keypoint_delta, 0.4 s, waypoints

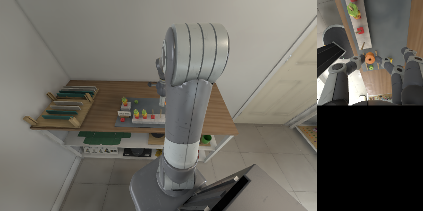R 36 593 549, 1 100 1, 26 -1 96, 24, tips 0 -25 175, 30 95 177, 0 22 178, -30 94 177. Base. Head -33 49. Camera 789, 0 75 66, 100 0 0

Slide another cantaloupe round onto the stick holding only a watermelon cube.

R430496478509500510487501484t500507498i500500500m500489496r500500500 B500500500 E500500
